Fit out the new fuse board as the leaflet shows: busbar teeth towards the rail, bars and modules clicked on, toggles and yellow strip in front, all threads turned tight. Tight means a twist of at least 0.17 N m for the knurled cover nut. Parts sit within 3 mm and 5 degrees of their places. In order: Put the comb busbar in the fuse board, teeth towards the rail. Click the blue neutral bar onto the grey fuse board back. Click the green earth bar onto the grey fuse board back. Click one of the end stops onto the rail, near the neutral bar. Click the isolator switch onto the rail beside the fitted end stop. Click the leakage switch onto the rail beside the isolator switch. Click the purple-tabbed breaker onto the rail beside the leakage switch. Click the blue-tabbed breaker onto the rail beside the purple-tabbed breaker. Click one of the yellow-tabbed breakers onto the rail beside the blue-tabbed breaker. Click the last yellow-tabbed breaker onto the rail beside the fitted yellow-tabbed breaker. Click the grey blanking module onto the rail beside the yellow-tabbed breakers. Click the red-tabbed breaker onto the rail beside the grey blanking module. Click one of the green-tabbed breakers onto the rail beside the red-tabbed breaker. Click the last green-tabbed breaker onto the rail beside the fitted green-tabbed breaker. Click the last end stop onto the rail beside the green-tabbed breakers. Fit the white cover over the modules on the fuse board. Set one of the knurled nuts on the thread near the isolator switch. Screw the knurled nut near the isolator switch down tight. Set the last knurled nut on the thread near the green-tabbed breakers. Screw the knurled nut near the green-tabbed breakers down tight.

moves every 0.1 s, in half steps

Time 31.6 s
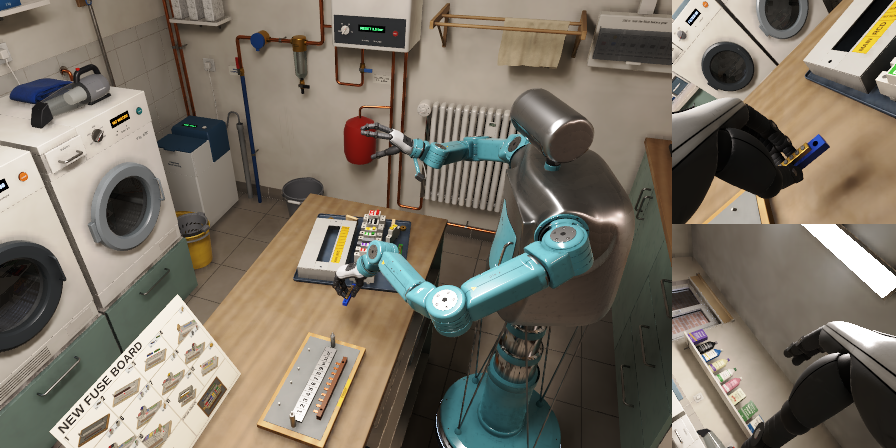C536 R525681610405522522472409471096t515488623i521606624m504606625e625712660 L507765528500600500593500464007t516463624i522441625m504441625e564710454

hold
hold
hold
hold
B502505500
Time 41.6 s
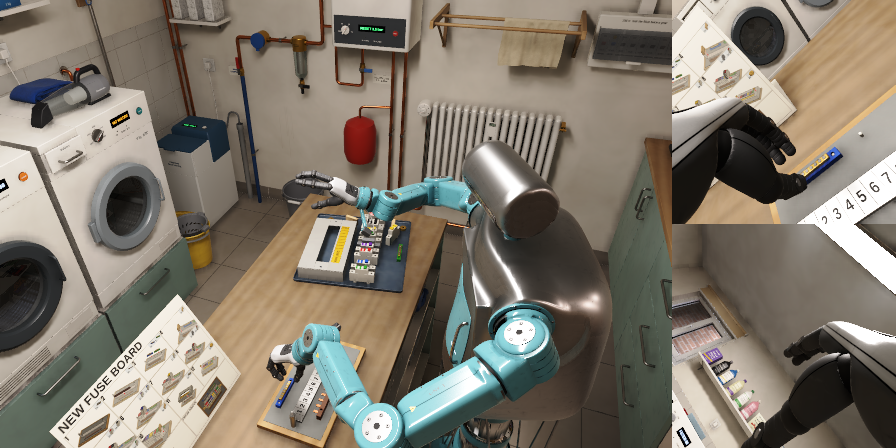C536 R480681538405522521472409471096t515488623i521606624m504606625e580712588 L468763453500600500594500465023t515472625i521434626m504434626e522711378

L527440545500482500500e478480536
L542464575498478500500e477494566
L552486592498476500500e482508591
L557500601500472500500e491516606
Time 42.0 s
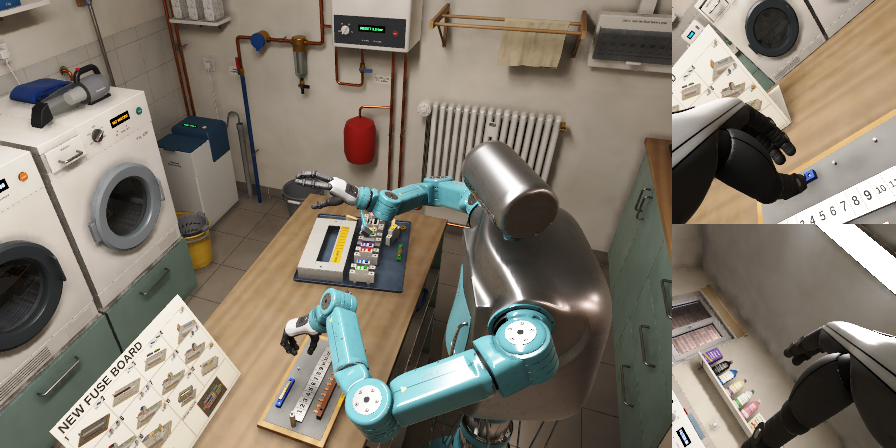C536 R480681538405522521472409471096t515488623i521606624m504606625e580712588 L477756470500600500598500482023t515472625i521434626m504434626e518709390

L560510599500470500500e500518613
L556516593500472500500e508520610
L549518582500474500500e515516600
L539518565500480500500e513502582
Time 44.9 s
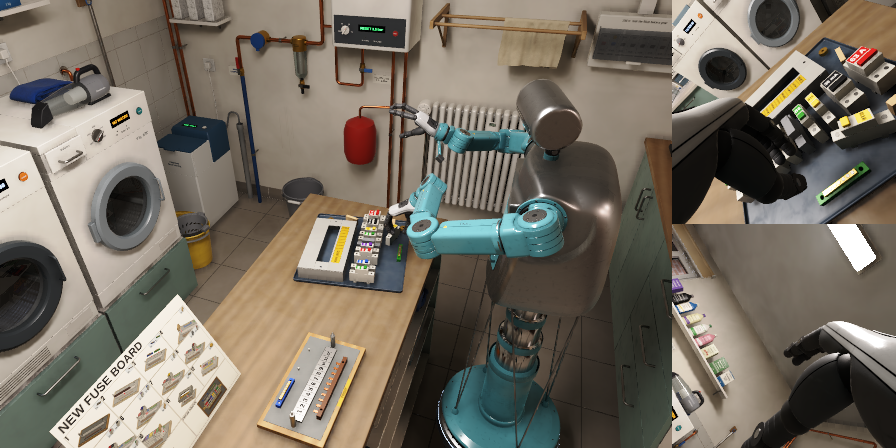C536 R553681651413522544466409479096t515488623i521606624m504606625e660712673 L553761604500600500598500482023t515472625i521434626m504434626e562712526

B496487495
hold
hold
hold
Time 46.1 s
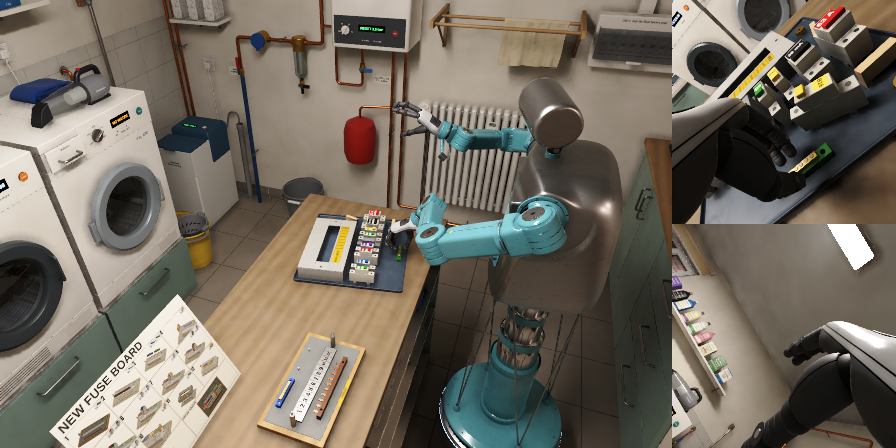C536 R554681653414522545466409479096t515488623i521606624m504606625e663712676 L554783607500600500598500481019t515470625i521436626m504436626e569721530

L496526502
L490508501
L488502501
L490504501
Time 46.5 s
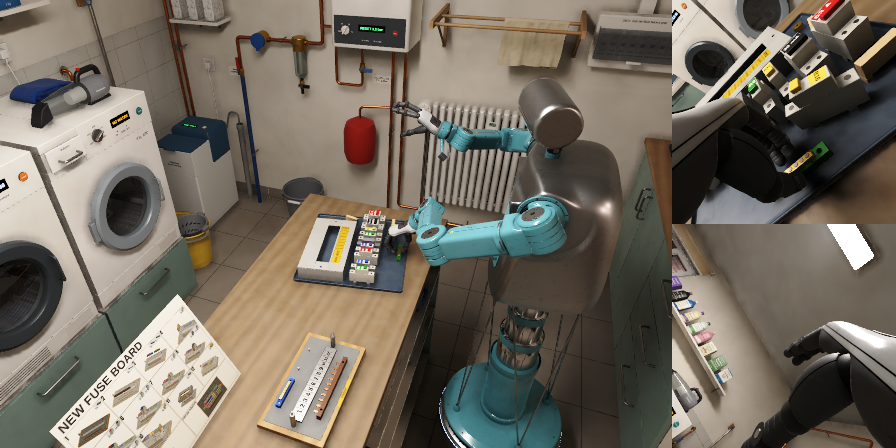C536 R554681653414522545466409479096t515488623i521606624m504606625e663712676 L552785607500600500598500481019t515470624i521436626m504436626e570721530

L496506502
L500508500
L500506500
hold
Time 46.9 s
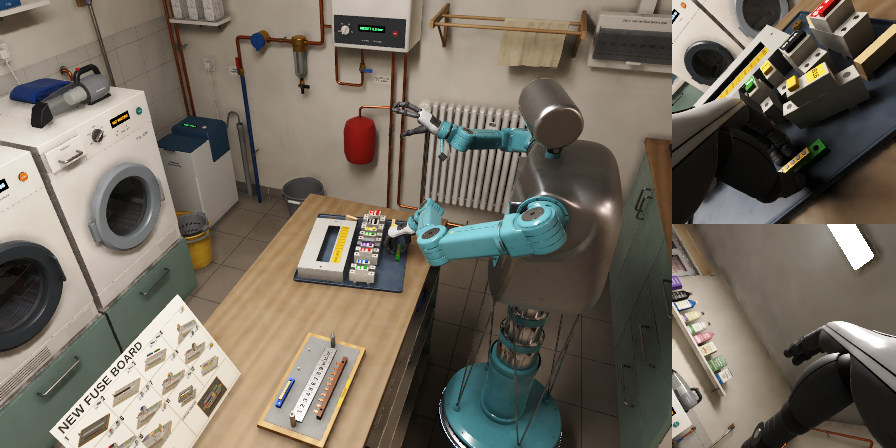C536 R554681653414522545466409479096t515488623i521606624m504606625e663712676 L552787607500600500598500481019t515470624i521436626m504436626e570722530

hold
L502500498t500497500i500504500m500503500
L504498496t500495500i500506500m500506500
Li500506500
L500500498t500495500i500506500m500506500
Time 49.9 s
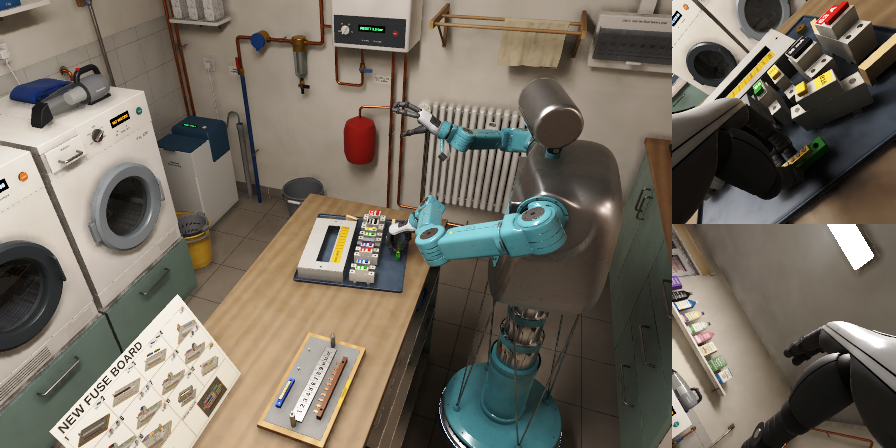C536 R554681653414522545466409479096t515488623i521606624m504606625e663712676 L553781606500600500598500481007t516465624i522443625m504442625e568720529

L496418498e474462495
L476422481500502502500e464460480
L452438461
L428460438498504500500
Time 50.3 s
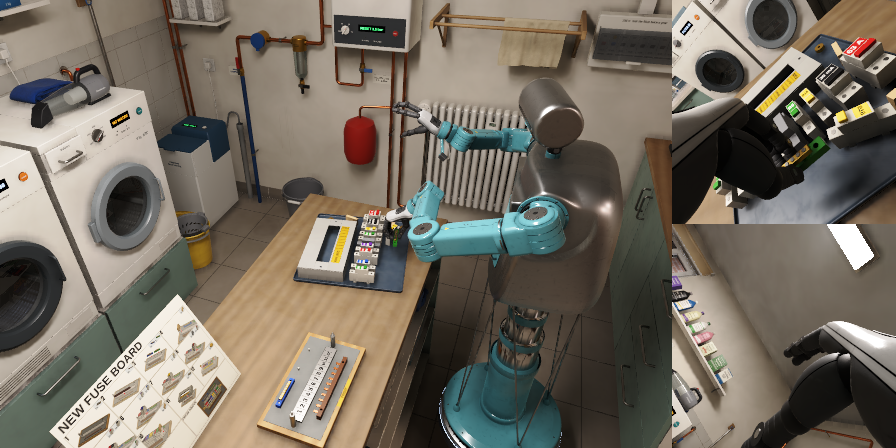C536 R554681653413522545466409479096t515488623i521606624m504606625e663712676 L548766602499600500598501480007t516465624i522443625m504442625e561713524

L412478424
L407490415500504498500e466482408
L407494411500504500500e472480406
L409494408500504500500e478480407
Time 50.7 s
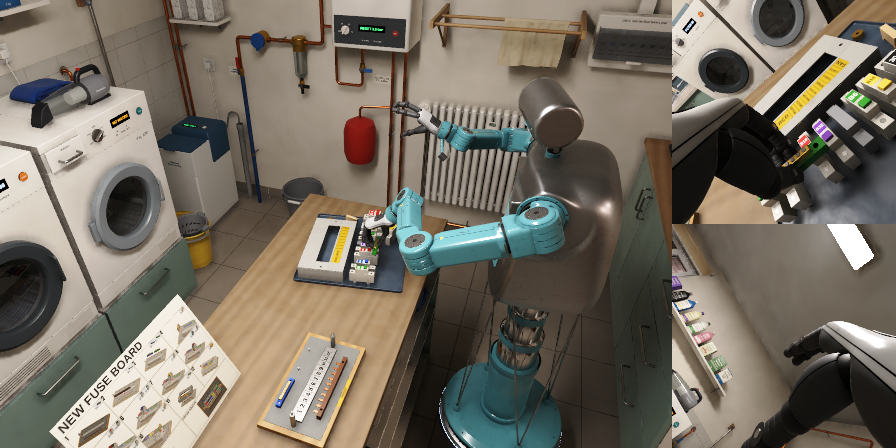C536 R554681653413522545466409479096t515488623i521606624m504606625e664712676 L528762585500600500597500477007t516465624i522443625m504442625e554709505

L414496404500504500500e486484408
L418496403500504500500e494484411
L420496399500504500500e499482415
L423496397500504500500e505482418
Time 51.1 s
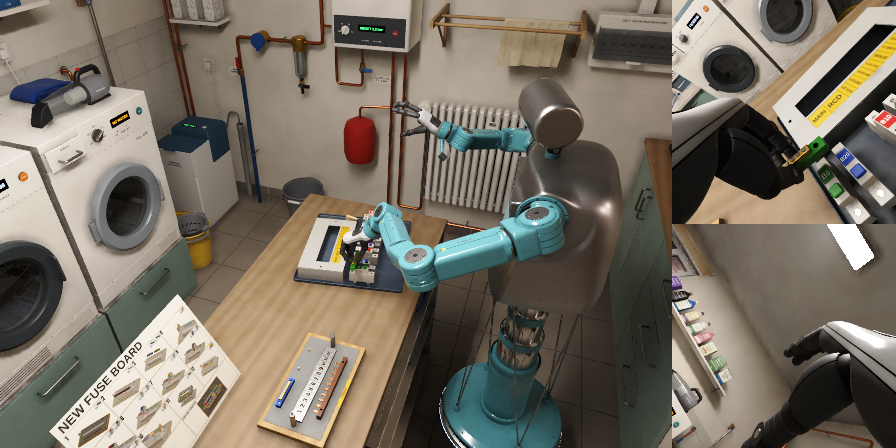C536 R554681653413522545466409479096t515488623i521606624m504606625e664712676 L510762564500600500597500474007t516465624i522443625m504442625e552706486

L427498395500504500500e508482424
L431500392500504500500
L435500390500504500500
L440502387500504500500
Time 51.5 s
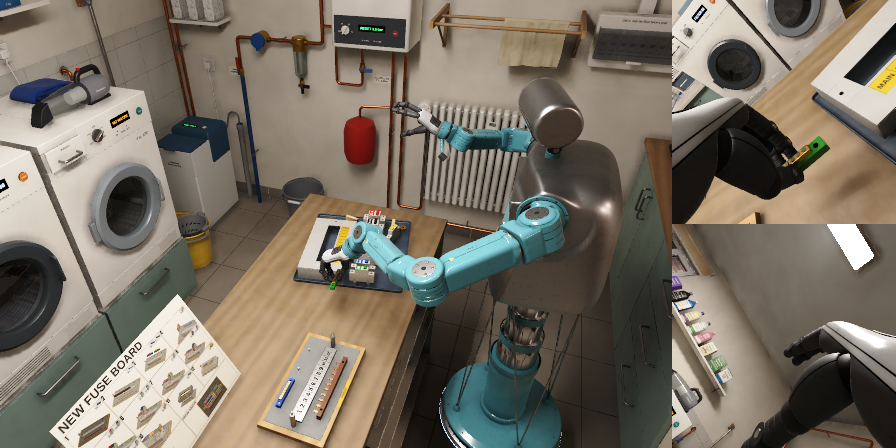C536 R554681653413522545466409479096t515488623i521606624m504606625e664712676 L495761541500600500596500471007t516465624i522443625m504442625e554702470

L442502385500504500500
L446502383500504502500e520480446
L450504382500504502500
L455504378500504500500
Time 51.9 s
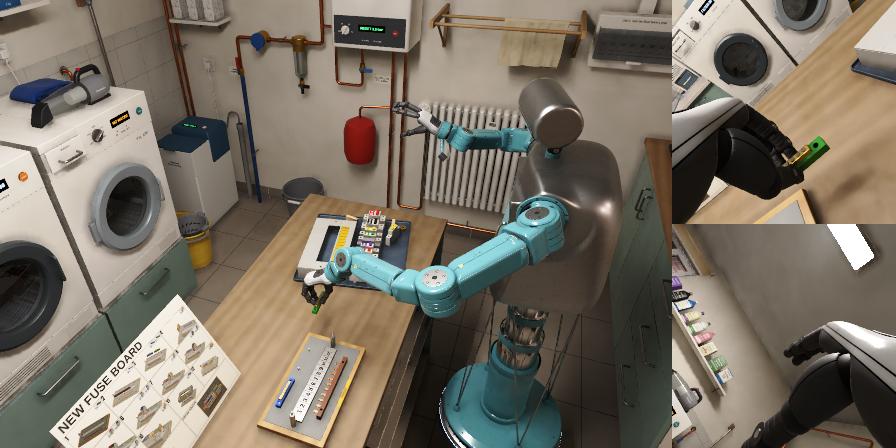C536 R554681653413522545466409479096t515488623i521606624m504606625e664712676 L483762516499600500595501468007t516465624i522443625m504442625e558699459

L461506379500504500500
L466504386500504500500
L473504396
L481504417498502502500
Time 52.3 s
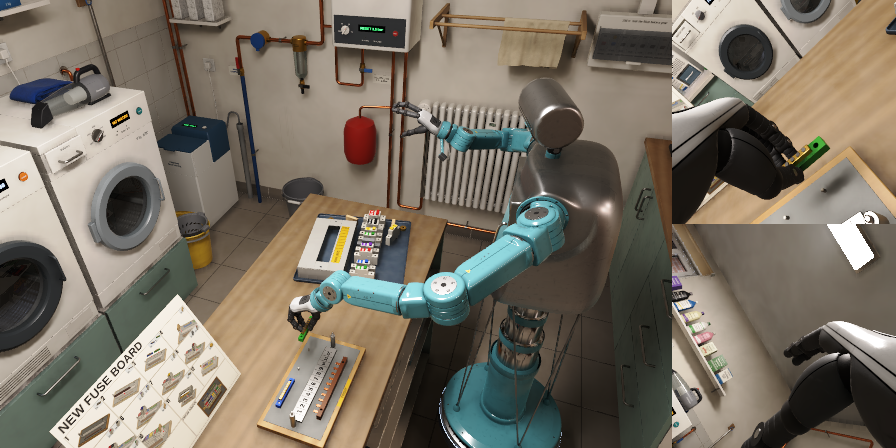C536 R554681653413522545466409479096t515488623i521606624m504606625e664712676 L475763491500600500594500465007t516465624i522443625m504442625e562699453

L486504440498502502500
L494502467
hold
hold
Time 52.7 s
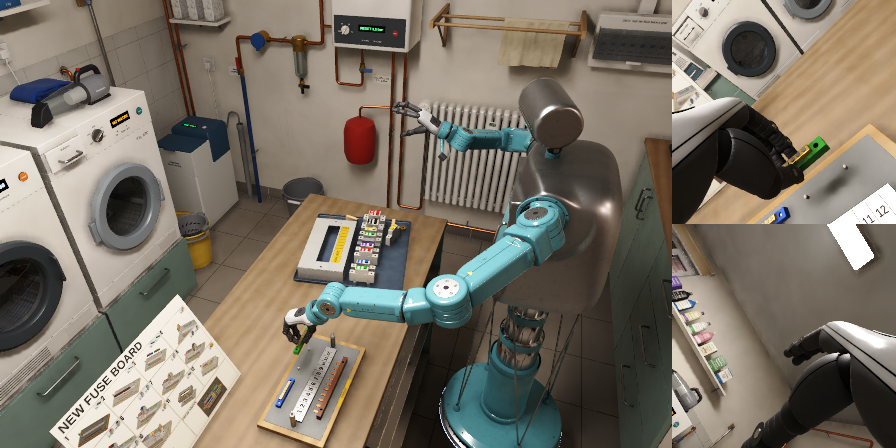C536 R554681653414522545466409479096t515488623i521606624m504606625e663712676 L474763483499600500593501464007t516465624i522443625m504442625e563699452

L500500500
L498502500500502500500
L500520500502502502500
L502540500504502504500
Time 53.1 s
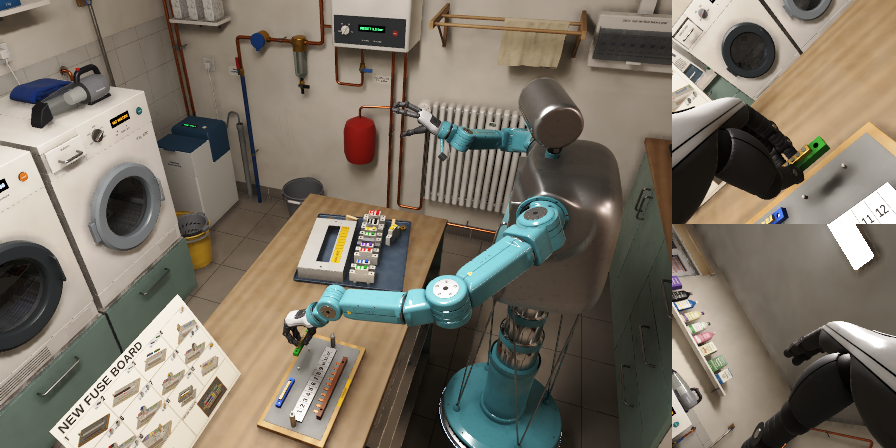C536 R554681653414522545466409479096t515488623i521606624m504606625e663712675 L474766483498600500593502463007t516465624i522443625m504442625e563700452

L502558498504502502500
L500562500
L500552500
L500534500500500502500
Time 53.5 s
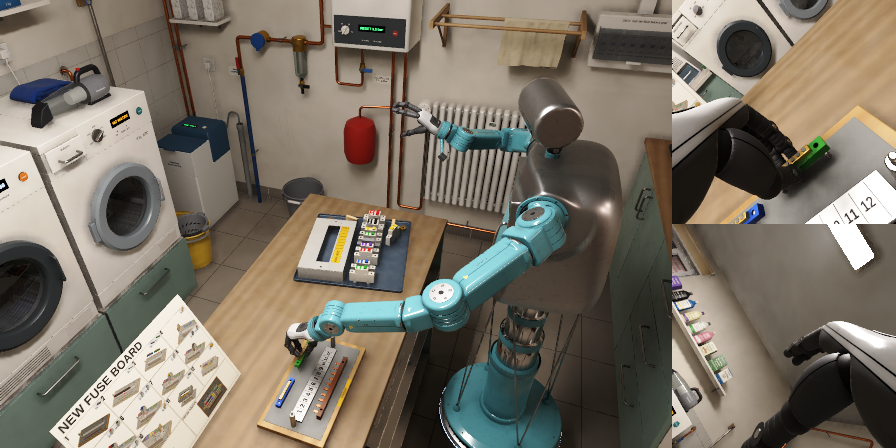C536 R554681653414522545465409479096t515488623i521606624m504606625e663712675 L474778483498600502593503463007t516465624i522443625m504443625e562706456

L502518500
hold
L500500500
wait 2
L500502500
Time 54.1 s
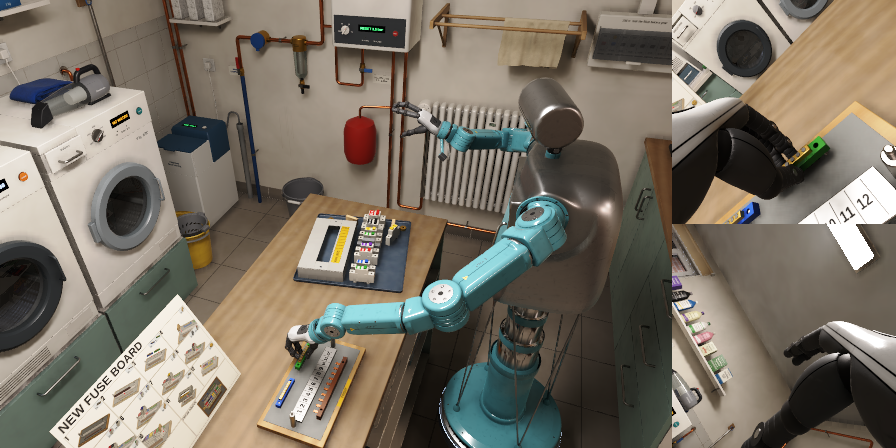C536 R554681653414522545466409479096t515488623i521606624m504606625e663712676 L474779483497600502593504463007t516465624i522443625m504443625e562707456

L498504500502502500500
L498508500
L500512500
L500516500
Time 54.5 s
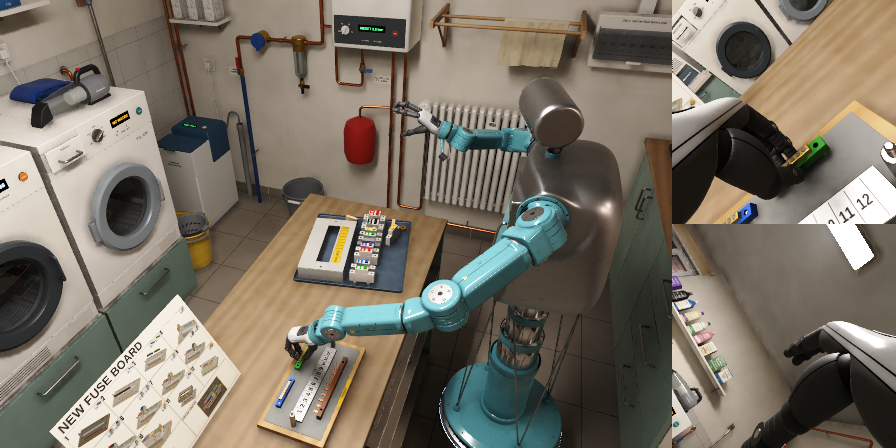C536 R555681653414522545466409479096t515488623i521606624m504606625e663712675 L474781483497600503592504462007t516465624i522443625m504443625e562708457

L500520500
L498512500
hold
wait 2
Lt503478491i498515494m500507497
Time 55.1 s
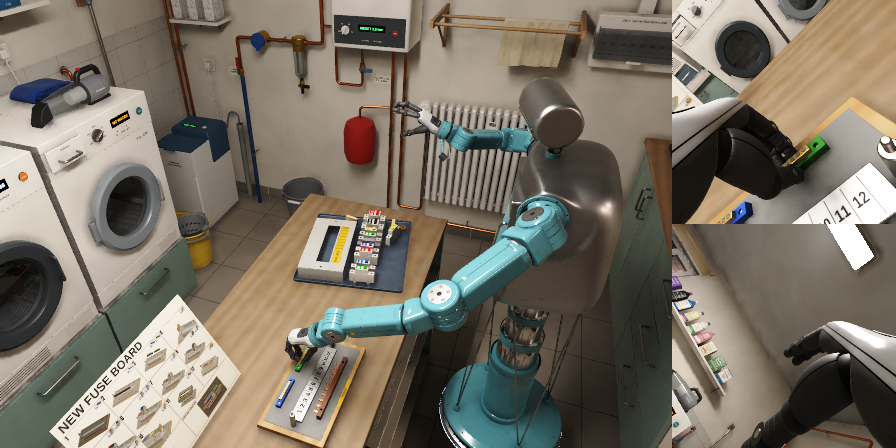C536 R555681653413522545466409479096t515488623i521606624m504606625e663712675 L473782483497600503592504462007t516465624i522443625m504443625e562709459

Lt500499500i500501500m500501500
Lt500501500i500499500m500499500
Lt500501500i501498500m500498500
Lt500501500i500498500m500498500
Lt500502500i500498500m500497500
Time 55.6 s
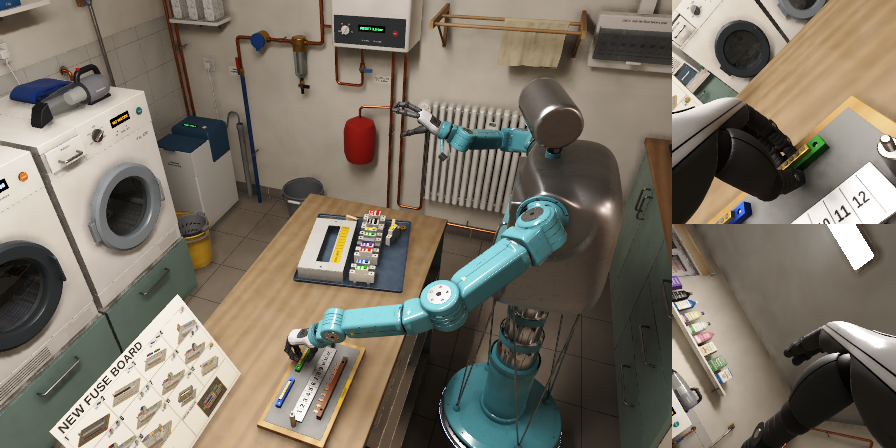C536 R554681653414522545466409479096t515488623i521606624m504606625e663712676 L473783483497600503592504462012t516468624i522440626m504440625e562710459

Lt500506500i500493500m500494500
Lt499507500i500494500
Lt499507500i500496500
hold
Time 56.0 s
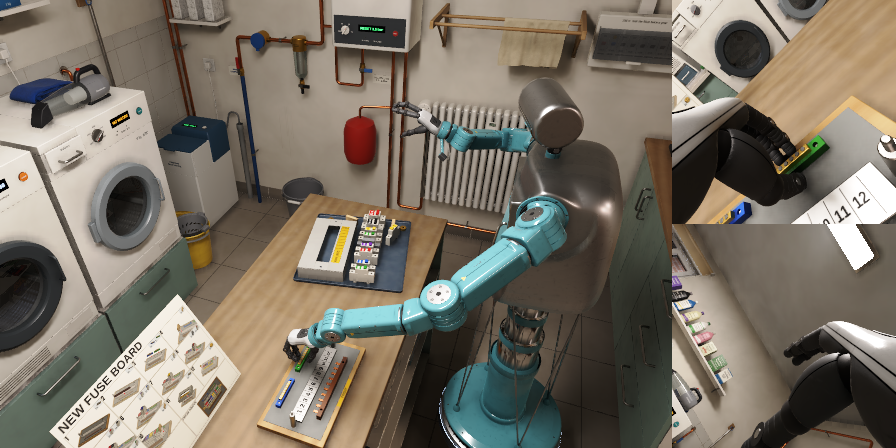C536 R554681653414522545466409479096t515488623i521606624m504606625e663712676 L473783483497600503592504462023t516472624i522434626m503435625e562710459

L502490500498500498500t499505501
L500466500495496493500i499500500e493468489
L506458497495496493500t499500501m501500500
L525474489t500497500
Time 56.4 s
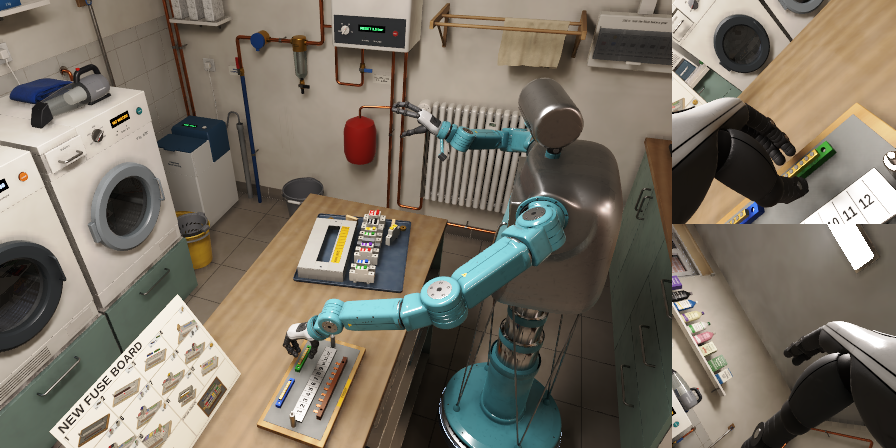C536 R554681653414522545466409479096t515488623i521606624m504606625e663712676 L475777482500600500593500464026t515476625i521434626m504434625e561705456

L532498487t500496500
L517512492
L504516500
L500516502
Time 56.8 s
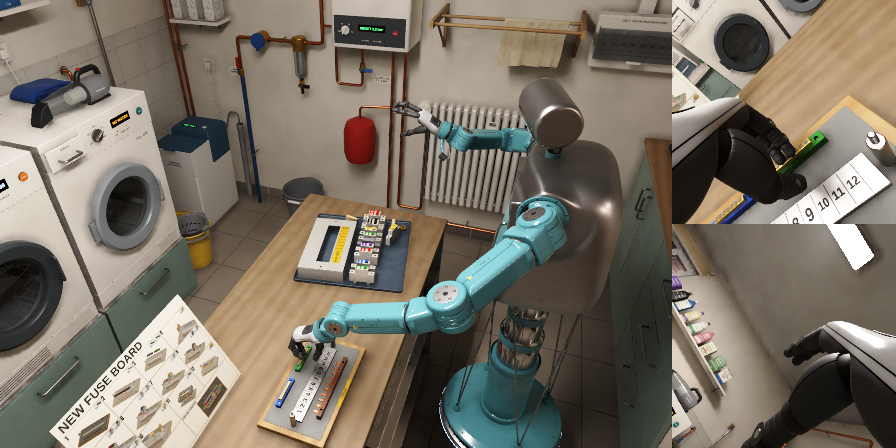C536 R554681653414522545466409479096t515488623i521606624m504606625e663712676 L478778481500600500593500464022t515472625i521436625m504435625e564704452

L502520502
L502526500
L504528500i501497501m499498501
Li501495501
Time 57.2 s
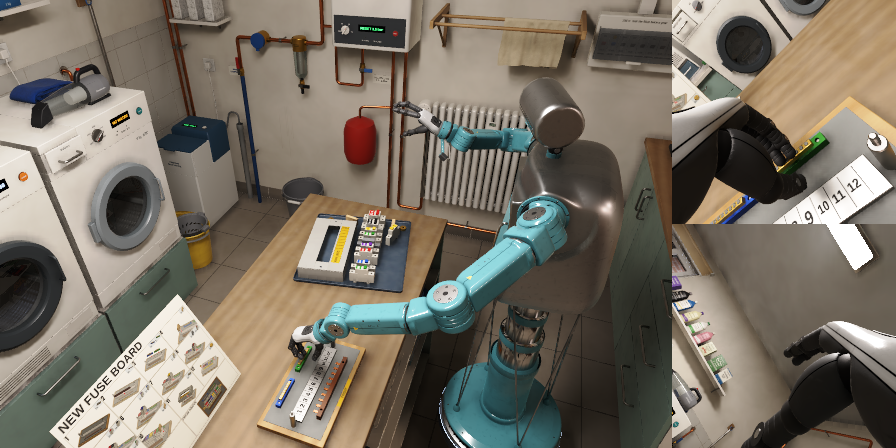C536 R555681653413522545466408479096t515488623i521606624m504606625e663712675 L477778481498600501593502464020t515472625i521438624m504437624e564705452

L506518499i501494502m499496502
L506504499i501493502
L504498500i501493502m500496502
L502500502m500497501
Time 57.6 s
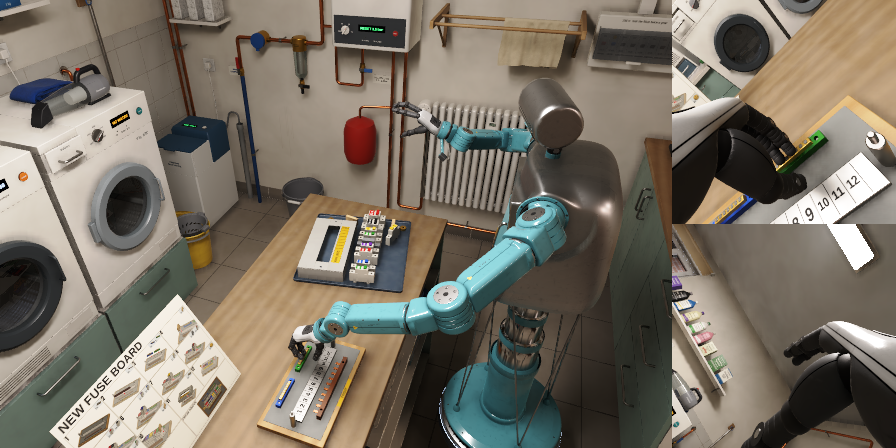C536 R554681653414522545466409479096t515488623i521606624m504606625e663712676 L478778481500600500593500464024t515472625i521433626m504434626e564704451

Li501496501
hold
hold
L500516502i500499500
L500530502m500501500
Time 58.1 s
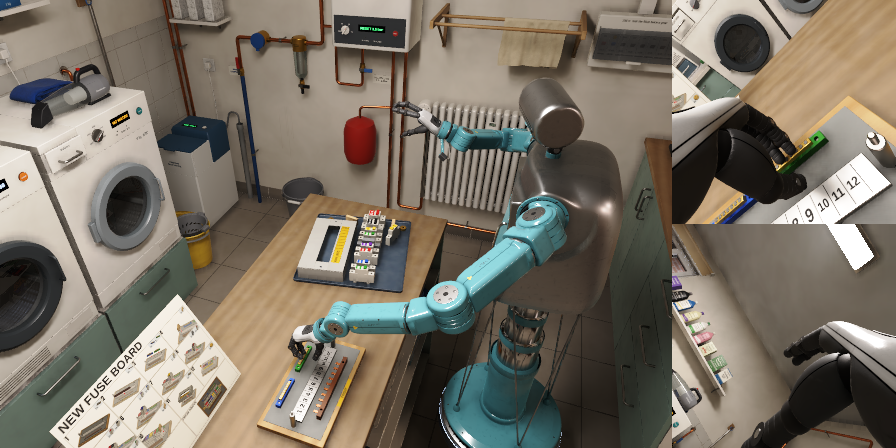C536 R555680653413522545466409479096t515488623i521606624m504606625e663712676 L478778481499600501593501464023t515472625i522434625m504434625e564704452

L502534500i500499501
L504536498498500496500i500497501
hold
L508530499m501496502
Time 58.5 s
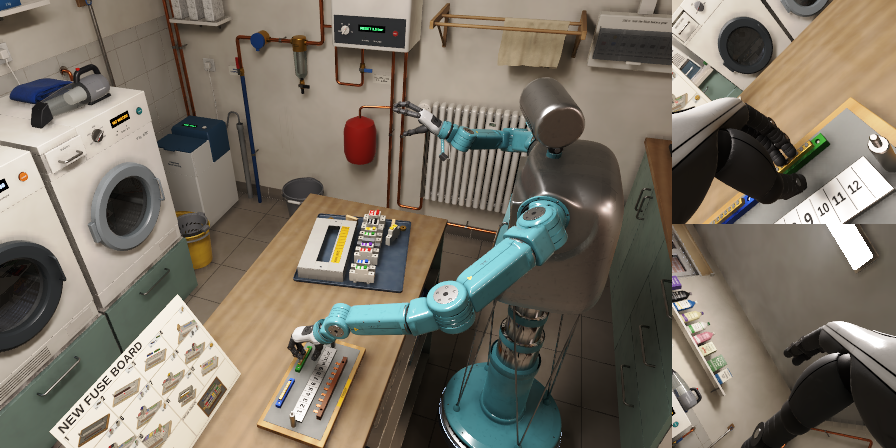C536 R555681653413522545466408479096t515488623i521606624m504606625e663712675 L477778481498600502593503464021t515472625i522437624m504436624e564705453

L508514499i499494502
L506498499i499494502
L504496498i499495502m500497502
Lm500498501
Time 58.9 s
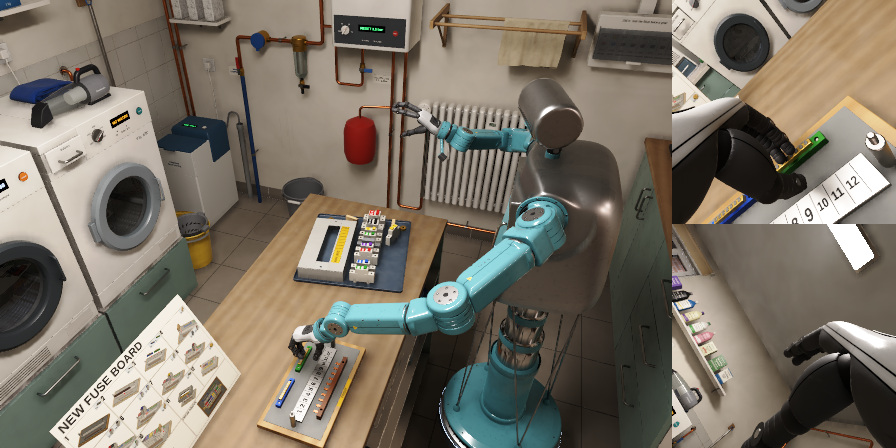C536 R554681653414522545466409479096t515488623i521606624m504606625e663712676 L478778481500600500593500464025t515472625i521431627m505432626e564704451

Lm500499500
Li500503499
Lt500501500m500501499
hold
L500498502i501502499
L500496502m499501500
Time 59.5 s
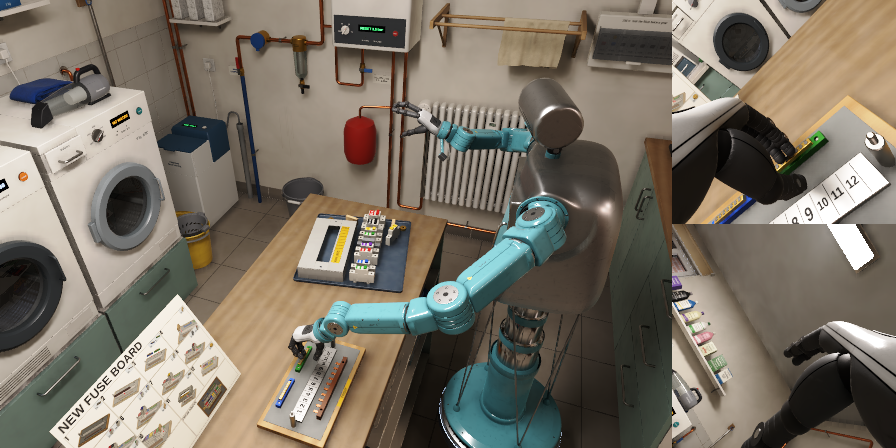C536 R554681653414522545466409479096t515488623i521606624m504606625e663712676 L478778481500600500593500464025t515473625i521433626m505433626e564704452

L500494500
L500480498
L500464500
L500444500
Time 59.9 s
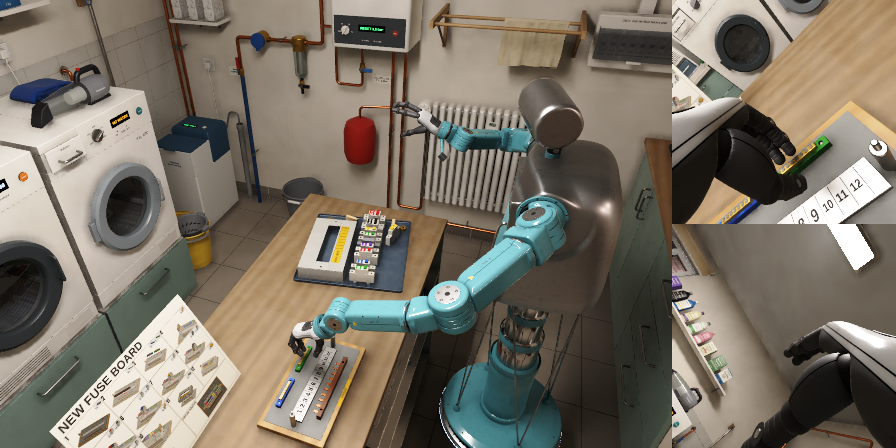C536 R554681653414522545466409479096t515488623i521606624m504606625e663712676 L478773481500600500593500464024t515473625i521434625m504433626e565702450

L500432500e504464480
L498426498
L500430500
L500456500
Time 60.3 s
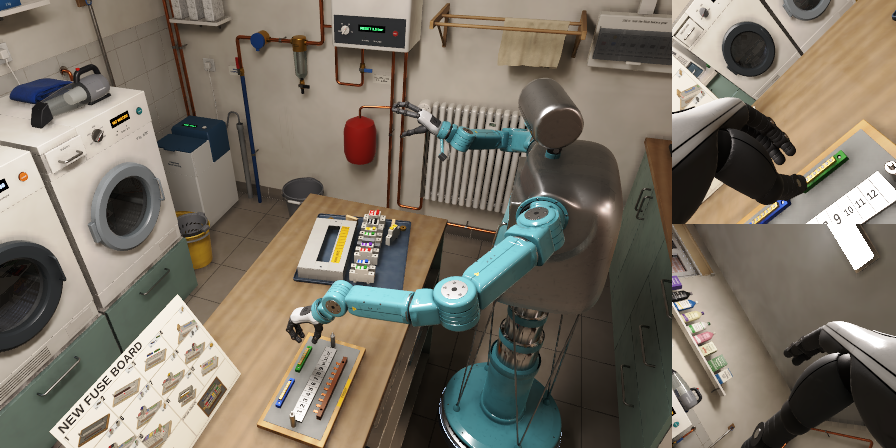C536 R554681653414522545466409479096t515488623i521606624m504606625e663712676 L478758481500600500593500464024t515473625i521434625m504433626e566695446

hold
hold
hold
hold
Lt500504501i499494502m501504497
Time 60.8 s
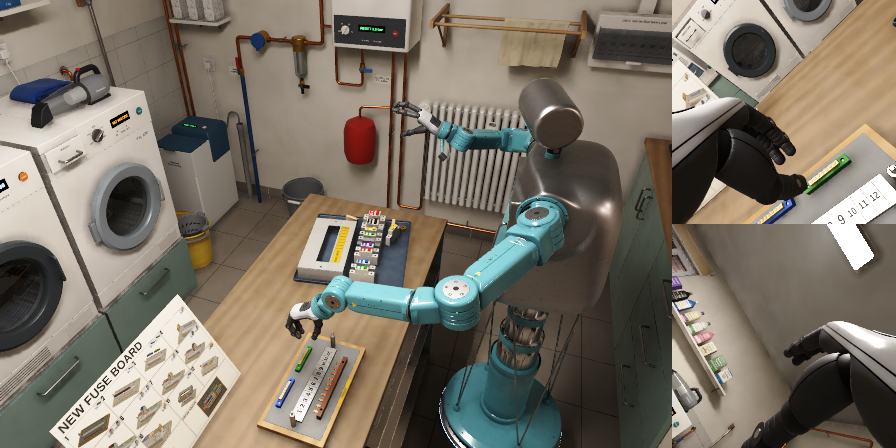C536 R554681653414522545466409479096t515488623i521606624m504606625e663712676 L478756481500600500593500464024t515473625i521434625m504434626e566695446

Lt500516502i498481503m501516485
Lt500529501i496469501m502523466
Lt501534498i495468497m502518456
Lt501525496i496478495m501507466
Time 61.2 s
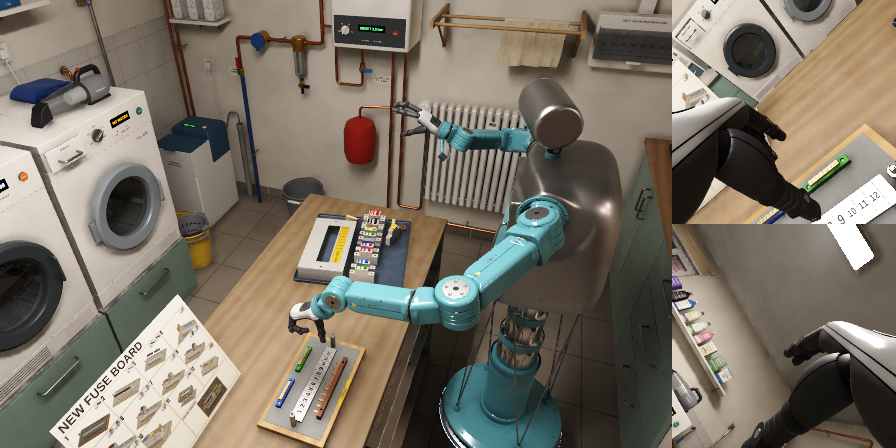C536 R554681653414522545466409479096t515488623i521606624m504606625e663712676 L478756481500600500593500464059t515503625i517401626m506457586e566695446

hold
Lm500499494
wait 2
Lm500500499
hold
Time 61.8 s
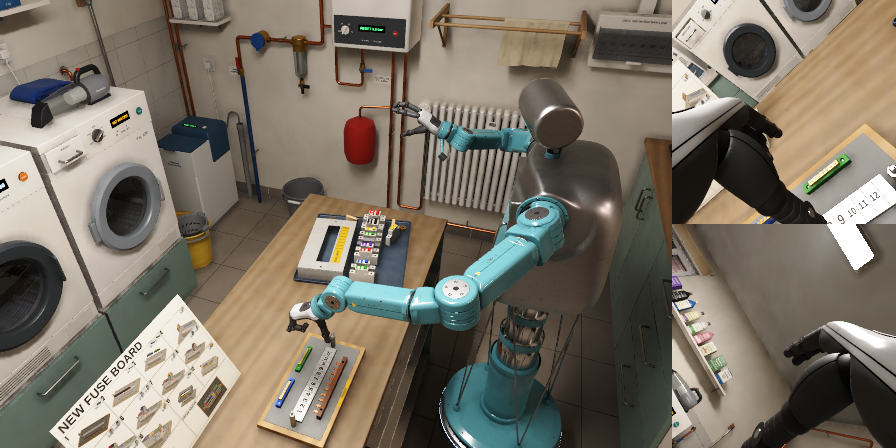C536 R554681653414522545466409479096t515488623i521606624m504606625e663712676 L478757481500600500593500464070t516512623i516398625m506456575e566695446

L502500504t499492502i499502501
L508498523500508500500t499487502i499508501
L513496548500516500500t500483501i500511500
L520496577500524500500i500511500
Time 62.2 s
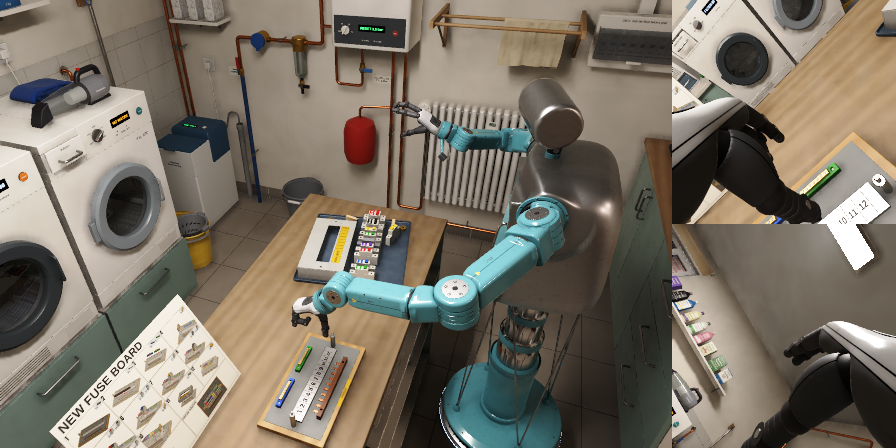C536 R554681653414522545466409479096t515488623i521606624m504606625e663712676 L480756488500600500590500457050t515498625i515408626m506456574e565695446

L526498595500530500500t500490499i500509499
L529502602500532500500t500495500i500505500
L529504602500534500500t500480499i501519499m500500498e479502530
L529508602500534500500t500499500i500502500m500501500
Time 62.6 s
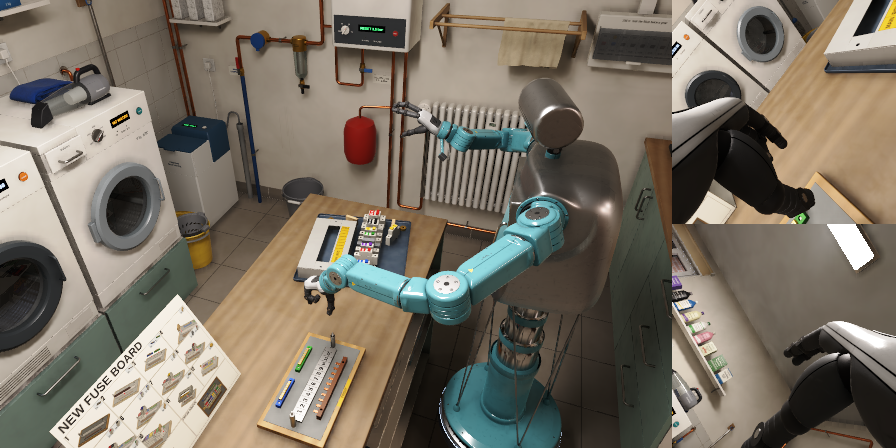C536 R554681653414522545466409479096t515488623i521606624m504606625e663712676 L486756510500600500577500436030t515484624i516422625m506456573e562696451

L529512602500532500500i500499500
L528516596500530498500m500500501
L525516587502528498500
L519514568502522500500
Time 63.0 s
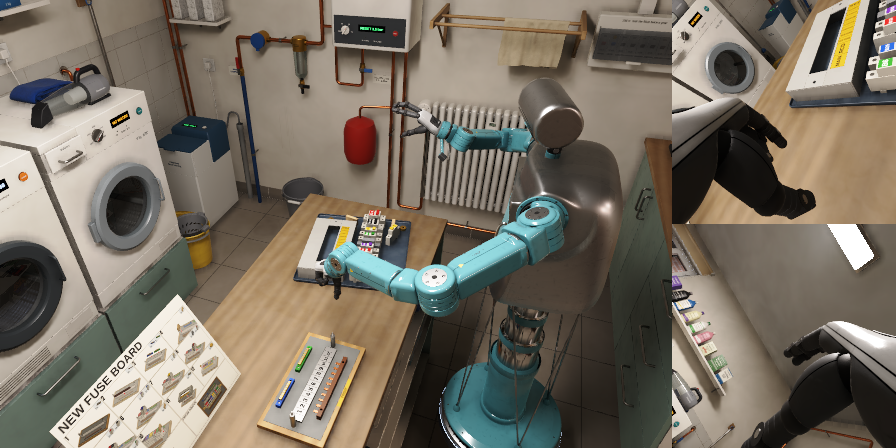C536 R554681653414522545465409479096t515488623i521606624m504606625e663712676 L492760529501600500561499421039t515490624i515416625m506457574e557699460

L515512550500516500500
L509508529500510500500
hold
hold
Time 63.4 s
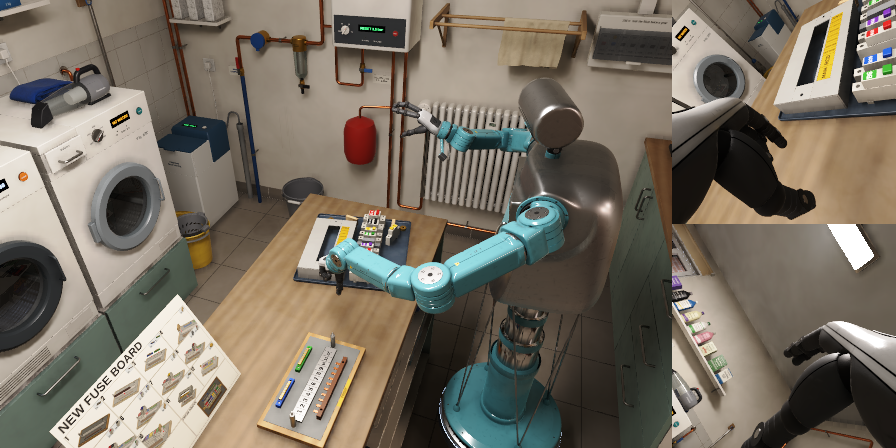C536 R554681653414522545466409479096t515488623i521606624m504606625e663712676 L494761535501600500556499417039t515490624i515416625m506456574e556701464

hold
hold
hold
B499500495
B498500485
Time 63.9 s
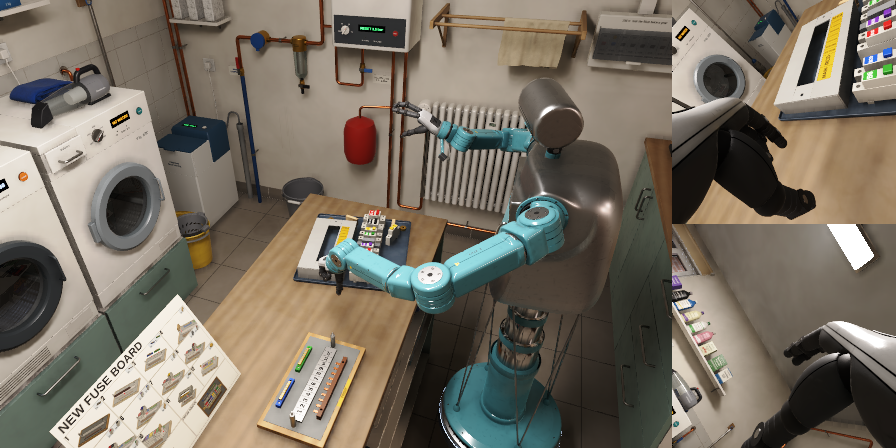C536 R555681653414522546465409479096t515488623i521606624m504606625e664712675 L493761535501600500556500417039t515490624i515416625m506456574e556701465

B496499473
B494498462
B492497452
B491497444
